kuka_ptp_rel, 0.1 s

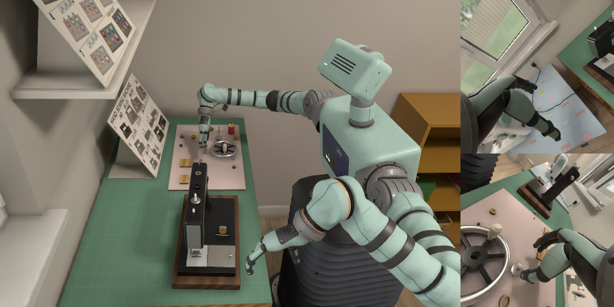R joints 19 65 5 78 131 -104 -42, 449 -477 73, 0 0 -100, 38 93 0, 49, tips 13 8 104, 20 70 105, 6 70 105. L joints 14 93 31 125 122 -106 74, 413 362 343, 0 0 -100, -100 0 0, 81, tips 13 10 103, 18 -89 104, 3 -90 105. Torso joints 189. Base. Camera 604 809 966, -16 -79 -59, -98 18 3

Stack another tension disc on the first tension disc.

R: PTP_REL {A1 -0.01, A2 -0.55, A3 0.04, A4 -1.16, A5 -0.19, A6 -0.23, A7 -1.58}
R: GRIP(49.5)
